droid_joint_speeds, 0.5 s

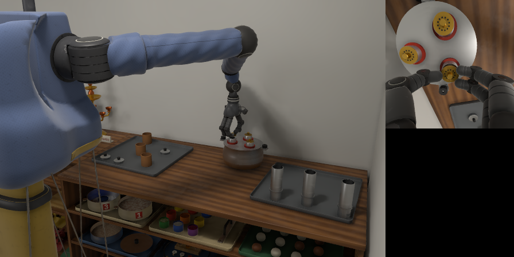R joints 96 40 -120 76 -66 10 -36, 894 -408 157, 1 -1 -100, -96 29 -1, 26, tips 0 -26 159, 15 22 160, -15 22 160. Torso joints 824. Base. Camera -837 -1066 823, 84 43 -32, 46 -89 -1

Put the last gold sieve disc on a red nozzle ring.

[0.00, 0.00, 0.00, 0.00, 0.00, 0.00, 0.00, 0.93, 0.000, 0.000, 0.000, 0.000, 0.000, 0.000, 0.000, 0.000, 0.000, 0.000, 0.000, 0.000, 0.000]
